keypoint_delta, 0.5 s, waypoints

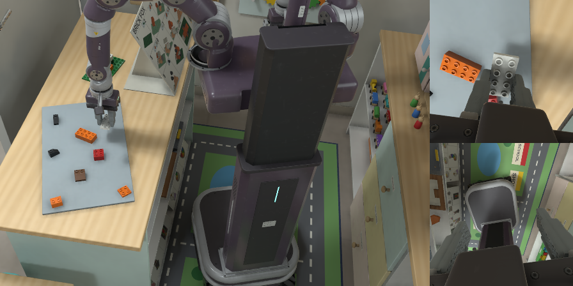R 298 1106 1478, 0 100 0, 98 0 18, 94. L -277 1204 1133, 0 100 -1, 99 0 -12, 31. Base. Camera 2065, 5 75 66, 100 -6 0

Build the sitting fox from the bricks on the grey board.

R500500500 L471494701488500496510500504 B500500500
